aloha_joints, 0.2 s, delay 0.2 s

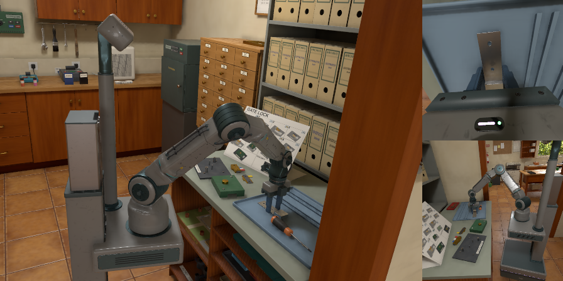R joints 34 41 49 105 -39 52 -75, 558 18 17, 0 0 -100, 95 32 0, 40. Torso joints 391. Base. Camera -33 -1118 750, 25 91 -35, 97 -24 7
[0.592, 0.721, 0.861, 1.835, -0.684, 0.913, -1.304, 0.36, 0.391, 0.000, 0.000, 0.000]

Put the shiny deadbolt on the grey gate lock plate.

[0.627, 0.659, 0.913, 1.812, -0.619, 0.981, -1.347, 0.29, 0.391, 0.000, 0.000, 0.000]
